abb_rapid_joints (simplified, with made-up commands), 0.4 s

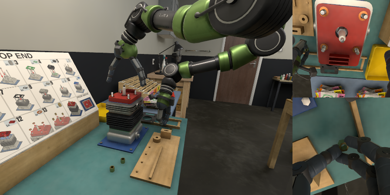R joints 1 -6 79 35 -68 86, 417 -189 42, 3 -13 -99, -18 -98 12, 0, tips 0 -7 143, 12 13 147, -12 -3 142. L joints -36 17 85 -26 -71 -138, 547 -62 248, 0 0 -100, 100 7 0, 126, tips 0 75 145, 12 -74 147, -12 -74 147. Torso joints 844. Base. Camera 252 468 354, 35 -90 -27, -93 -37 4
T_ROB_R: MoveAbsJ [1.5,-5.8,78.7,34.9,-68.4,86.0], v10, fine, tool0;
T_ROB_R: g_MoveTo 0.0;
T_ROB_R: Set_thumb [0.0,-7.4,143.3];
T_ROB_R: Set_index [11.5,12.9,146.9];
T_ROB_R: Set_middle [-11.5,-3.0,141.7];
T_ROB_L: MoveAbsJ [-36.2,16.9,85.0,-26.4,-71.3,-137.9], v10, fine, tool0;
T_ROB_L: g_MoveTo 126.1;
T_ROB_L: Set_thumb [0.0,75.3,145.4];
T_ROB_L: Set_index [11.5,-73.9,146.5];
T_ROB_L: Set_middle [-11.5,-73.9,146.5];
Set_torso [844.1];
Set_base [0.0,0.0,0.0];

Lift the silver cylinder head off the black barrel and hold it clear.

T_ROB_R: MoveAbsJ [1.8,-5.0,75.6,36.0,-66.6,84.0], v40, fine, tool0;
T_ROB_R: Set_thumb [0.0,19.9,126.5];
T_ROB_R: Set_index [11.5,-22.8,123.3];
T_ROB_R: Set_middle [-11.5,-19.7,130.6];
T_ROB_L: MoveAbsJ [-36.2,16.7,80.6,-27.1,-67.1,-135.7], v50, fine, tool0;
T_ROB_L: Set_thumb [0.0,75.2,145.4];
T_ROB_L: Set_index [11.5,-74.3,146.4];
T_ROB_L: Set_middle [-11.5,-73.7,146.8];
Set_base [0.0,-0.1,0.0];
